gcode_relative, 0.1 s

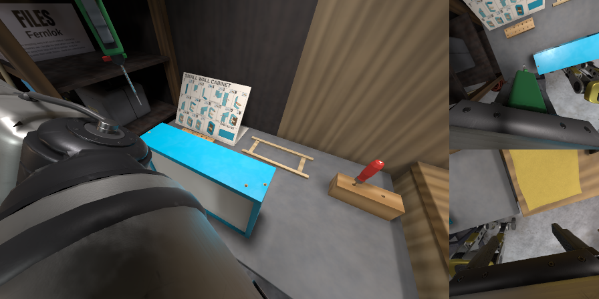R 358 -329 338, 0 -1 -100, 26 -97 1, 110. L 161 556 498, 7 10 -99, -20 -97 -11, 42. Base. Head 50 44. Camera 92 63 542, 46 55 -70, 77 -64 0

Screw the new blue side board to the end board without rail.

T2 G91 G1 X-2.3 Y-12.9 Z-10.8 A-1.2 B0.9 C0.5 S31.5
